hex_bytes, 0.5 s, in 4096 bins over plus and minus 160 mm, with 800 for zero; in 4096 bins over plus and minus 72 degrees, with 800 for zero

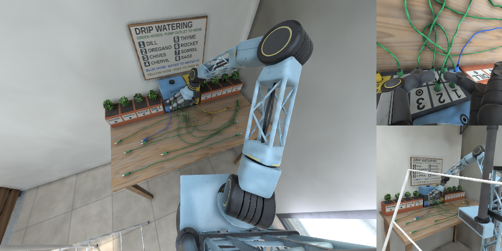R -44 702 711, -38 93 -1, -84 -34 -43, 17, tips 0 -21 157, 30 123 159, 0 19 160, -30 124 158. Base. Head -2 54. Camera 1605, 0 81 59, 100 0 0

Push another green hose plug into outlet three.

B172EF51F89379A902E50800800800800800800800800800800800800800800800800800
